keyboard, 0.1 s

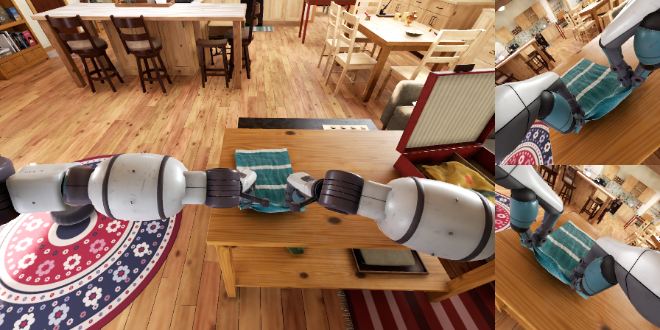R 149 586 404, -5 100 4, -20 -5 98, 0, tips 22 49 154, 31 63 155, 7 62 154. L 1 589 422, 6 100 5, -21 6 -98, 0, tips 22 -45 154, 31 -62 155, 7 -61 153. Base. Head 0 45. Camera 1449, 0 71 71, 100 0 0

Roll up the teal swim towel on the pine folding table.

R> f5 s8 k1 L> f4 s8 k1
